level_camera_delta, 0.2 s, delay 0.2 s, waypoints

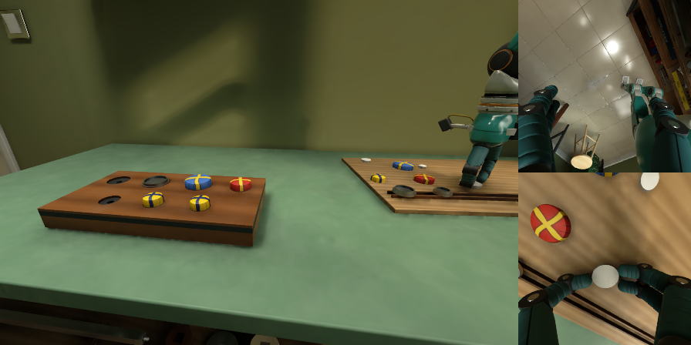R 449 185 413, 1 100 0, 80 -1 60, 32, tips 0 -25 130, 12 24 130, -12 24 131. L -436 -115 -234, 0 100 -1, 69 1 73, 126, tips 0 75 145, 12 -74 147, -12 -74 147. Base. Head -40 21. Camera 197, 0 36 93, 100 0 0

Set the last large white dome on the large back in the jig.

R500502500500500500480t500505498i500495499m500493498 L500500501 B500500500
